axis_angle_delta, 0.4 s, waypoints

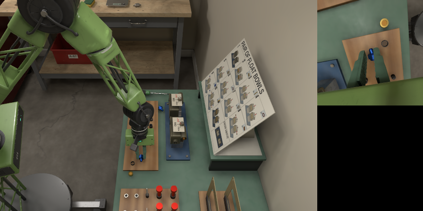R 685 -220 923, -6 -27 -96, -97 24 0, 17. Base. Camera 595 -762 1866, 19 64 -75, 96 -28 1

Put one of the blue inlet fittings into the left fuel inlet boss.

position: -0.2 -0.7 -2.7; rotation: 0.96 -0.29 0.00 0.5
base: 0.0 0.0 0.0
